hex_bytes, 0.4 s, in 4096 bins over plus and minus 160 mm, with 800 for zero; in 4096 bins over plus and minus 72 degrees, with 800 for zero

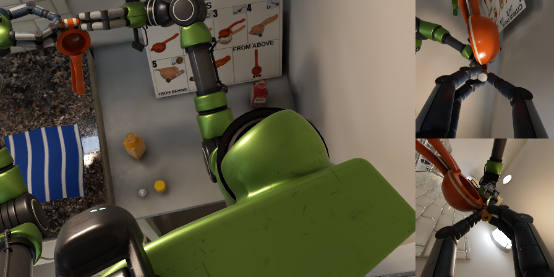R -274 861 579, -90 -27 -33, 42 -71 -56, 7, tips 0 -12 144, 12 12 146, -12 12 146. L -332 840 561, 92 26 30, -31 0 95, 3, tips 0 11 144, 12 -13 146, -12 -6 146. Base. Camera 1347, 0 94 33, 100 0 0

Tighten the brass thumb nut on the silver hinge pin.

7FF7FE7FC8047FF804FFF80080F7FA8007E77FE8007F57F27FE7FD802800800800FFF800800800800800800800800800800800800
